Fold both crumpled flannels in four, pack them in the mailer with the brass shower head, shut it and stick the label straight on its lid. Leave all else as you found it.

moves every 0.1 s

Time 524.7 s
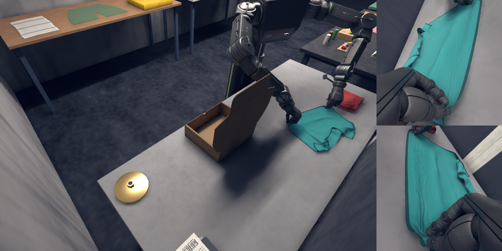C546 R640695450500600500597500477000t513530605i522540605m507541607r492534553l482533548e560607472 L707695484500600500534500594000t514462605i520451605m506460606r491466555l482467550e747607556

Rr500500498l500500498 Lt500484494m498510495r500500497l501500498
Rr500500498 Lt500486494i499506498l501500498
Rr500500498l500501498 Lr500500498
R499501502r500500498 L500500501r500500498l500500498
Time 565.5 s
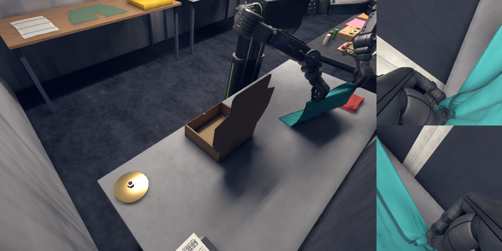C546 R648649437500600499576499435000t513532605i520537604m507541607r491536547l482535543e562578472 L710649467501600500490500600000t514465603i520455605m505456604r491464547l481465543e745580551

R517532467492503496500 L517533467492511495500
R516534467490502495500 L517534467491511494500
R515535466489501495500 L516535467490511494500
R515535466489501495500 L516535466489511494500
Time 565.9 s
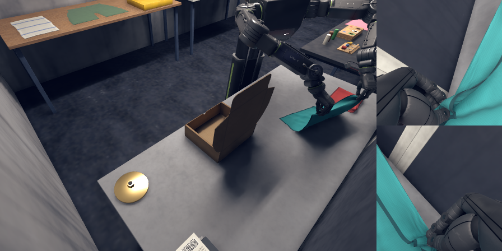C546 R654660426505599490574490434000t513532605i520537604m507541607r491536547l482535543e570588470 L715660456505599491503509600000t514465603i520455605m505456604r491464547l481465543e744587545

R515535467489500495500 L515535468490511494500
R511533474491500495500 L512533474492511495500
R507530485 L507530485496511497500
R497525503499500500500e506519501 L498525503503512500500
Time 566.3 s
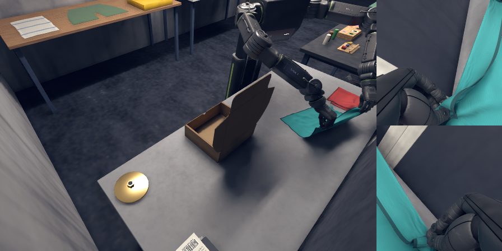C546 R658670417509598482574481435000t513532605i520537604m507541607r491536547l482535543e576600469 L720670447509598482514516598000t514465603i520455605m505456604r491464547l481465543e741595539

R490520520504500502500e495507501 L490520520509512503500
R484516529507500504500e490498500 L485515530513512505500e486468481
R484513532509499504500 L486512531514510505500e486471483
R484512532509498504500 L487512531514510505500e497491497
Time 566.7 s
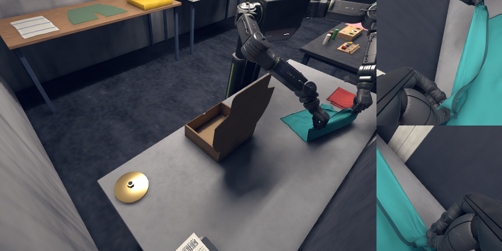C546 R655677423506599487574486434000t513532605i520537604m507541607r491536547l482535543e573601470 L716678453503600492528506596000t514465603i520454605m505456604r491464547l481465543e738588535

R484514533509495505500 L486513532515511506500e509517512
R484515535508492505500 L483514535516513508500e516535523
R483515536508490505500 L482514536516515509500
R485512531506490504500 L485511531513513509500
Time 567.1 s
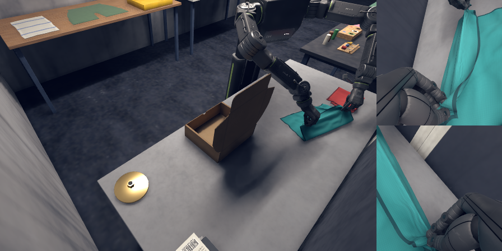C546 R650682434502600496579496439000t513532605i520537604m507541607r491536547l482535543e569599470 L712682464496600509540493591000t514465603i520454605m505456604r491464547l481465543e741594539

R489508521504493502500 L490507521509509506500
hold
hold
R499500502
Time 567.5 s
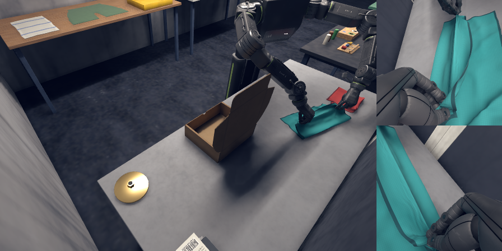C546 R647684439500600499583499444000t513532605i520537604m507541607r491536547l482535543e568599470 L709684469492598517548489587000t514465603i520454605m505456604r491464547l481465543e742599541

L499499501
hold
hold
R497502507500499500500 L497501506498499499500
R494505514500498500500 L495505513496497498500
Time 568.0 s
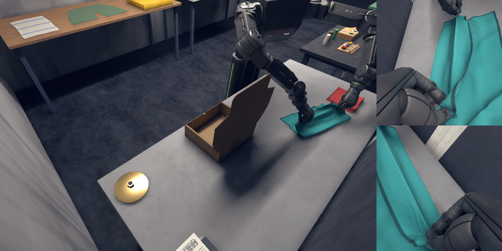C546 R647685440500600500583500444000t513532605i520537604m507541607r491536547l482535543e567599470 L709685469492598516547489588000t514465603i520454605m505456604r491464547l481465543e742599541

R491507522500497500500 L492507521494496496500e506493510
R489508526500496500500 L491509524493495496500e506493510
R488509527500496500500 L489508526493496496500e508501516
R488510527500496500500 L488509526493496497500
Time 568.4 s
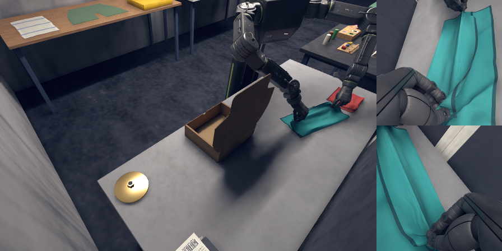C546 R644687448500600499585500447000t513532605i520536604m507541607r491536547l482535543e563602471 L706688476496600509542493590000t514465603i520454605m505456604r491464547l481465543e744596545

R489510526500496500500 L488509526493496497500
R489510526500496500500 L489510524493496497500
R491511521 L492510519494496497500
R494513513501498500500 L496512511495497497500
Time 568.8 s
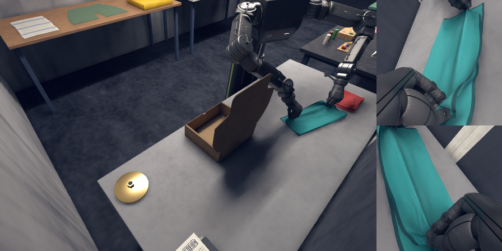C546 R641691455500600499587500451000t513532605i520536604m507541607r491536547l482535543e558606472 L703691483499600502538499592000t514465603i520454605m505456604r491464547l481465543e747603554

R497511506t501513495i499499499m498494495r500500501l500499501 L498510505t500494497i499504498m500502498r500500501l500501501
R499507502t500501498i501509502m499505498r500498503l501498502 Lt499504500i500496499m500494500r500500503l501502502
Rt499490500i501518502m499516499r500499505l501497505 Lt499514502i500488500m500486501r500501505l501503505
Rt499486500i500518501m499516499r500499507l500499504 Lt499516502i500487500m500485501l501501504
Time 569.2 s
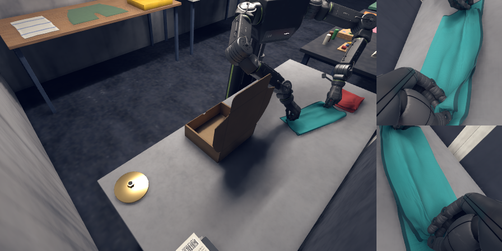C546 R640693456500600500587500451009t513528604i521549605m506551605r492534551l482533546e558608473 L703693484500600500537500593013t513473604i520447605m505447605r491465551l482467546e747607556

Rt499487501i500514500m499514500 Li500490501m500490501r500501503l500500503
Ri499508500m499506500r500500504l500500501 Ll500500501
Rt500498500l500500501 Li500499500r500500502l500500501
Rl500500501 Ll500500501
Rl500500501 Lr500500502l501500501
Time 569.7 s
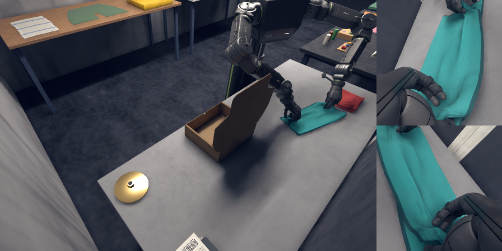C546 R640693456500600500587500451028t513519604i520560605m505560605r492534556l482533549e558608473 L703693484500600500537500593028t513481604i520440605m505440605r491465554l482467549e747607556

Rl501500501 Ll501500501
R499489501l501500501 L499490501l501500501
R500476501t500499500i500501500m500501500e498480497 L500476500t500502500i500498500m500498500r500501501l500500501
R501462500t500498500i500502500l500500501e498470496 L502461500
R503453499i500501500e499464496 L505453499e506468507
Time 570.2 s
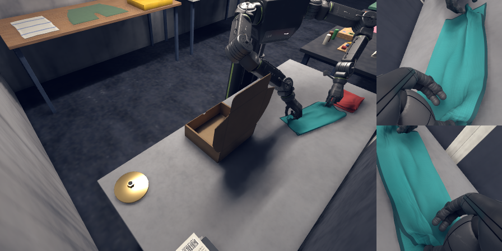C546 R641689456500600500587500451029t513519604i520560605m505560605r492534556l482533549e557603472 L703689483500600500537500593030t513482604i520439605m505439605r491466555l482467550e748604557

R506447497500502500500t500495500i500504500m500504500e500462497 L510447498t500504500i500496500m500496500
R510442496500503500500t500499500i500501500m500501500e503459498 L515443496t500501500i500499500m500499500e503474505
R512440495500503500500t500494500i500506500m500506500e506458499 L518440494t500506500i500494500m500494500e503468516
R513440494500503500500e507459501 L519440494e504473517
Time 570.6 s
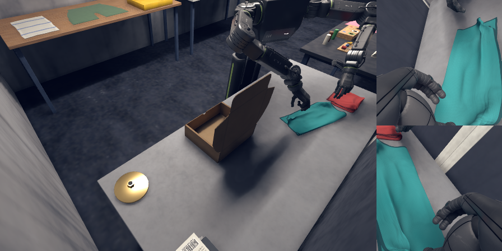C546 R643670454500600500586500449036t512515604i520564606m505564605r492534556l482533550e557590471 L708670482501600500537500593037t513485604i520436605m506436605r491466555l482467550e750593562

R510452496 L515451496e502478513
R506471498500502500500m500502500 L509470498
hold
R500496500
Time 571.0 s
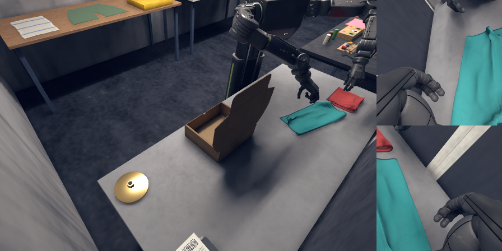C546 R646658453500600500585500447044t512511604i520568605m505568605r492534556l482533550e558582472 L712658481500600500537500593045t513489604i520432605m506432605r491466555l482467550e751588565

hold
hold
hold
R503505506500507500500 L493504495500504500500
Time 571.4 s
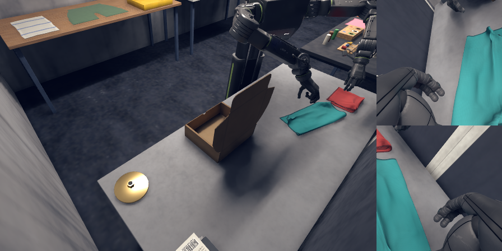C546 R646658453500600500585500447044t512511604i520568605m505568605r492534556l482533550e558582472 L712658481500600500537500593045t513489604i520432605m506432605r491466555l482467550e751588565

R508509509500514500500 L488509489500508500500
R513513513500520500500 L483512483500512500500
R515513513500523500500 L481513481500513500500
R515514514500524500500 L481514481500514500500
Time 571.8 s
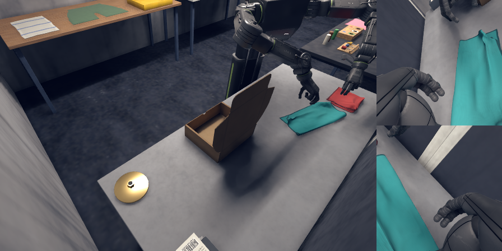C546 R650662456500600500572501430044t512511604i520568605m505568605r492534556l482533550e562587471 L707662475500600501548499588045t513489604i520432605m506432605r491466555l482467550e749588558

R515513515499524499500e528516495 L481513481499514500500
R514513515499524499500 L481514482499514500500
R514513515499524499500 L481513481499514500500
R514514514500524500500 L481514481500513500500
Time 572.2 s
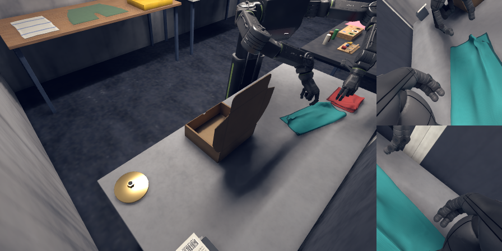C546 R655666461500600500550500414044t512511604i520568605m505568605r492534556l482533550e572593469 L701667469500600500562500579045t513489604i520432605m506432605r491466555l482467550e746590548

R515514514500523500500e540512501 L481513481500513500500
R515514514500523500500e542503502 L481513481499513500500
R514514515500523500500e545498504 L481513482499514500500
R514513515500523500500e547499507 L482513482499514500500e483521474
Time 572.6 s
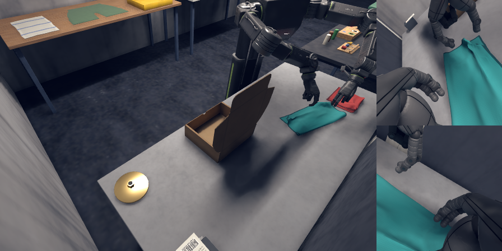C546 R660671465500600500527500404044t512511604i520568605m505568605r492534556l482533550e585595470 L696671463500600500573500569045t513489604i520432605m506432605r491466555l482467550e741596540

R514513515500524500500e546500509 L481513482500514500500
R514512514499524500500e545501511 L481513481500513500500
R514514514499524500500 L481514481500513500500
R514514514500523500500e546496516 L481514481499513500500
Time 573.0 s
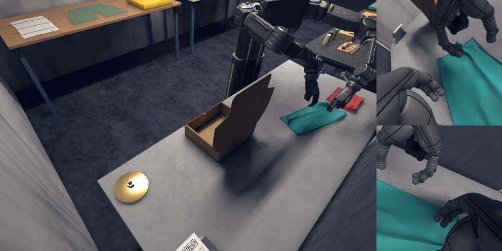C546 R665676470500600500500500400044t512511604i520568605m505568605r492534556l482533550e599596473 L690676456500600501582499557045t513489604i520432605m506432605r491466555l482467550e735602532

R514514514500523500500 L481513481499514500500
R513515513500522500500e546495521 L482515483499513500500
R512517513500520500500 L484518485500512500500
R509522510500516500500e531509518 L487524488500509500500
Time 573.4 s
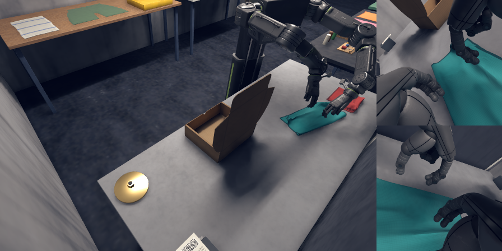C546 R669681474500600500476500403044t512511604i520568605m505568605r492534556l482533550e613595479 L685681450500600500590500544045t513489604i520432605m506432605r491466555l482467550e728609525

R506528507500511500500e521520514 L490528491500506500500
R503532504e512528510 L493532496
R501533502e505533507 L496533499
R500529502e500530505 L498529501
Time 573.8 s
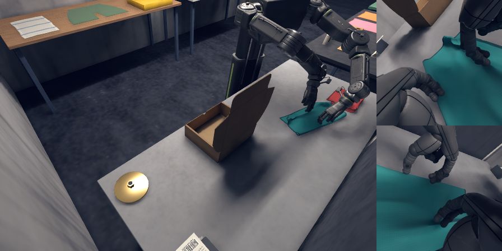C546 R671691475500600500469500405044t512511604i520568605m505568605r492534556l482533550e618602483 L683691448500600501591500541045t513489604i520432605m506432605r491466555l482467550e721616521

R499523501e499524504 L499522501
R498514501e500516503 L499514501
Re499509501
hold
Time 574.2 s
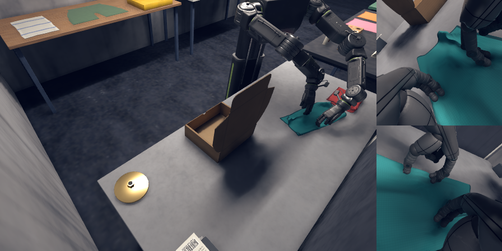C546 R671696475500600499469499405044t512511604i520568605m505568605r492534556l482533550e618608484 L683695449500600500591500541045t513490604i520432605m506432605r491466555l482467550e718620521

R499502500
hold
Rt500499500i500501500
R500499499
R501493496 Lt500499501
R502494493 Li499500501
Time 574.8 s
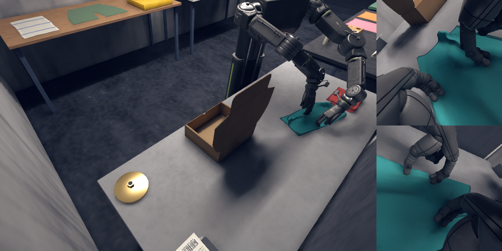C546 R671695475500600500469499405045t512510604i520568605m505568605r492534556l482533550e618608484 L683695448500600500591500541045t513490604i520432605m506432605r491466555l482467550e718620521

R503500491 Lm499499501
R502506492e500510502
hold
Li500499500m500499501
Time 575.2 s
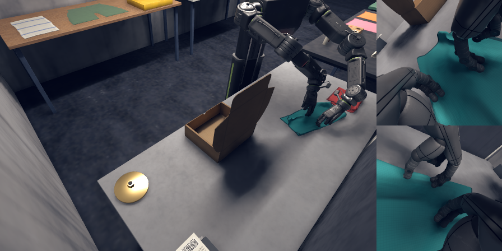C546 R672696472500600500469500405045t512510604i520568605m505568605r492534556l482533550e617609484 L683695448500600500591500541045t513489605i519432606m505432605r491466555l482467550e718620521

hold
Rt500501500
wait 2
Rt501505500i500496500m500497500 Lt500497499i500503499m500504500
Ri500495500m500495500 Lt500496500i500505500m500505500
Rt500505500i500495500 Lt500495500m500505500
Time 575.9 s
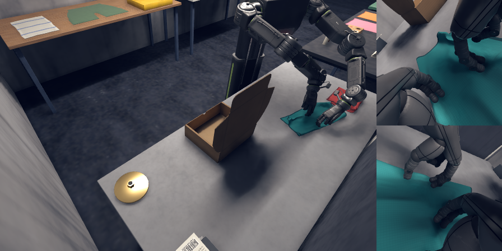C546 R672696472500600499469499405041t513512604i520566605m505565605r492534556l482533550e617610484 L683695448500600500591500541042t512489605i520434605m505434605r491466555l482467550e718620521

Rt500505500i500495500m500496500 Lt500495500i500505500m500505500
Ri500495500m500496500 Li500505500m500505500
Rt500504500i500495500m500496500 Lt500495500i500506500m500505500
Rt500504500i500495500m500496500 Lt500495500i500505500m500505500
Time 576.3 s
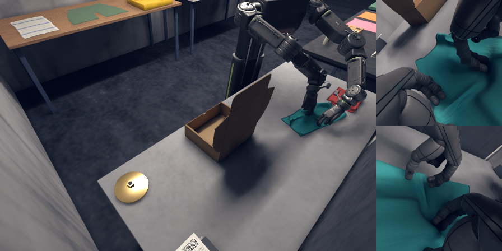C546 R672696472500600499469499405032t512516604i520562605m505561605r492534556l482533550e617610484 L683695448500600500591500541034t512486605i520439606m505440605r491466555l482467550e718620521

Rt500504500i500494500m500496500 L500503501t500495500i500506500m500504500
Rt500504500m500496500 Lt501494500i500506500m500504501
Rt500504500i499494500m500496500 Lt501494500i500506500m500504501
Rt500504500i499493499m500495500 Lt501494500i500506500m500505500
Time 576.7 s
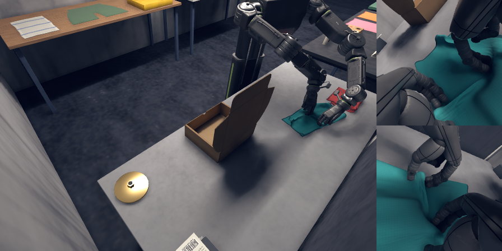C546 R672695472500600499469499405025t512520604i521559606m505556605r492534556l482533550e617610484 L683695448500600500591500541024t512482605i520445606m505446605r491466555l482467550e718620521

Rt500504500i499493499m500495500 Lt500493500i500507500m500506500
Rt500504500i500493499m500495500 Lt500493500i500507500m500505500
Rt500504500m500495500 Lt500493499i500507499m500505500
Rt500504500i500494500m500495500 Lt500493499i500508499m500505500
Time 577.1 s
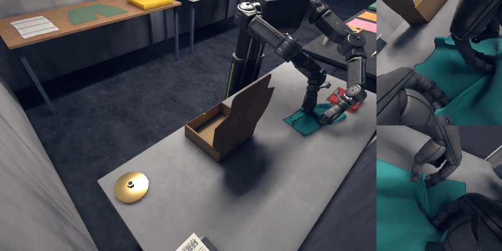C546 R672695472500600499469499405015t512525604i521553605m505551605r492534556l482533550e617610484 L683695448500600500591500541010t512475605i520452606m505453605r491466555l482467550e718620521

Rt500504500m500495500 Lt500493499i499507499m500505500
Rt500505500i499494500m500495500 Lt500495500i499506499m500505500
Rt500505500i499493500m500494500 Lt500495500i499506498m500505500
Rt500505500i499492499m500494499 Lt500494500m500505500
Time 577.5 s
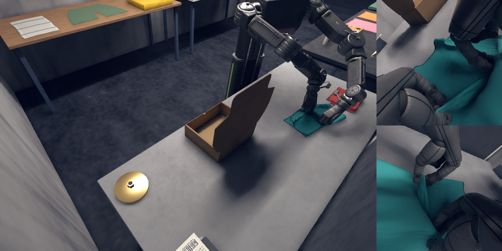C546 R672695471500600499469499405007t512529605i521550607m505548606r492534556l482533550e617610484 L683695448500600500591500541001t512471605i521457606m506458606r491466555l482467550e718620521

Rt500505500i499497499m500493499 Lt500494498i499503499m499502499
Rt500506500m500498499 Lt501487496i497507498m499505497r500500498l500500498
Rt500507500 Lt502482493i496510496m499508495l501500498
Rt500508499 Lt502482493r500500497
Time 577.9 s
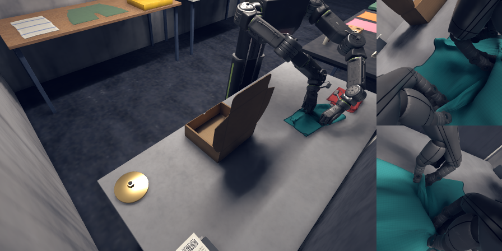C546 R672695472500600499469499405003t512532606i520549606m506547606r492534556l482533550e617610484 L683695449500600500591500541000t512470605i520457606m506458605r491466554l482467549e718620521

Rt500507498i499495499m499496499 Lm498509496l501499498
Rt501512496i499492498m499492497r500500498l500500499 Lr500500498
Rt502517493i498489496m499490495l500500498 Lr500500498l500500498
Rt502519492i498489496m499489495r500500497l501500498 Lr500500498l500500498
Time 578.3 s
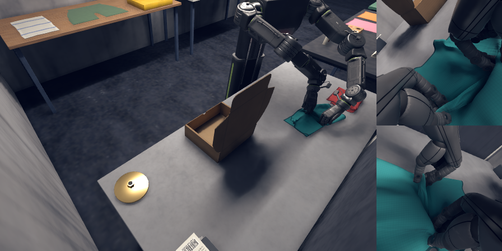C546 R672695472500600499469499405001t513533606i521547606m506547606r492534554l482533549e617610484 L683695449500600500591500541000t512471605i519458606m502459605r491466552l482467546e718620521

Rl501500498 Lr500500498
R500500502r500500498l501500498 L501500500r500500498l500499498
R499490502r500500498e501489498 L501490500r500499498
R499479502r500500498l500500498e501477496 L501479500r500499498
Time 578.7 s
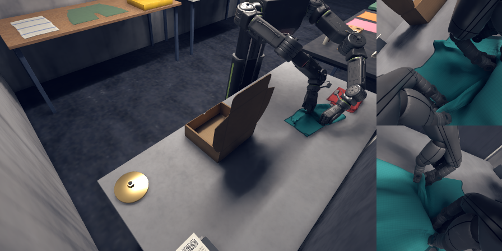C546 R672694472500600500469500405000t513533605i521546606m506547606r492534552l483533546e617609484 L683695448500600501591500541000t512471605i519458606m502460605r492466549l482466544e718620521

R499469502r500500498e501467495 L501468500l500499499
R498462502r500500498l500500498e501466495 L500462502r500499499
R496459503500498500500r500500498e496462494 L499457504499498500500
R494456502500496500500r500500498l500501498 L499454505500496500500r500499499
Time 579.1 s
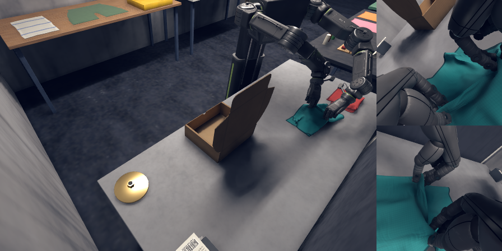C546 R672683472500600500470500405000t513533605i521546606m506547606r492534549l482533544e617598482 L683683449500600500591500542000t512471605i519458606m502460605r492465548l482465543e723613522

R493452502500493500500r500501498e488458493 L500451506500493500500
R491450502500491500500e484457493 L500449507500491500500
R489451502500489500500l500501499 L500449509500490500500e519462512
R487455502500487501500r499501499 L499452512500488500500
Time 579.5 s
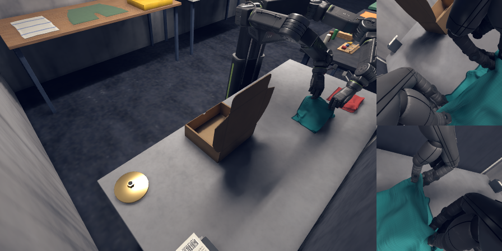C546 R669667472501600499480499402000t513533605i521546606m506547606r492535548l482534543e613584480 L683668451500600500587500550000t512471605i519458606m502460605r492464547l482465543e730602526

R485460502501485501500 L498458515500485500500
R483466502500482501500r500501499 L497464518500482500500
R481471502500480500500 L496470521500480500500
R480475502500478500500 L494473523501478500500
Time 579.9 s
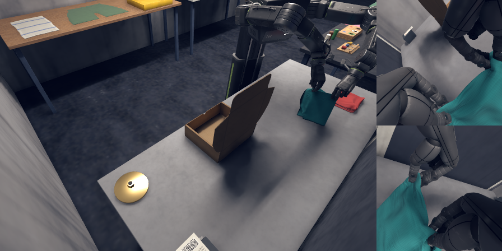C546 R664656473500600499500499400000t513533605i521545606m506547606r492536547l482535542e603574477 L683656456501600499575500566000t512471605i519458606m502460605r492464547l482465543e735590531

R479477501500477500500 L494476525501477500500
R480479501500476500500 L493478525501477500500
R481481501500476500500 L492481525500477501500e505476514
R482484501500476500500 L491484525500477501500
